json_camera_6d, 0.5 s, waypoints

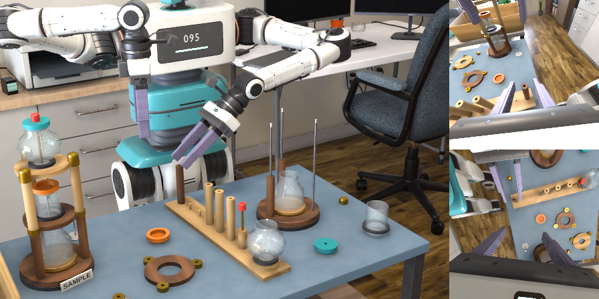R -195 -60 1500, 2 92 38, 20 37 -91, 100. L -110 25 1618, -67 74 -6, -44 -34 83, 50. Base. Camera 779, -2 -92 -39
{"right": {"position": [-0.195, -0.060, 1.500], "rotation": [0.979, -0.098, 0.177, 0.201, 0.372, -0.906], "gripper": 0.100}, "left": {"position": [-0.110, 0.025, 1.618], "rotation": [-0.593, -0.588, -0.551, -0.441, -0.335, 0.833], "gripper": 0.050}, "base": [0.000, 0.000, 0.000]}

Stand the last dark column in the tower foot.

{"right": {"position": [-0.195, -0.060, 1.500], "rotation": [0.979, -0.098, 0.177, 0.201, 0.372, -0.906], "gripper": 0.100}, "left": {"position": [-0.110, 0.050, 1.629], "rotation": [-0.593, -0.587, -0.551, -0.441, -0.336, 0.832], "gripper": 0.050}, "base": [0.000, 0.000, 0.000]}
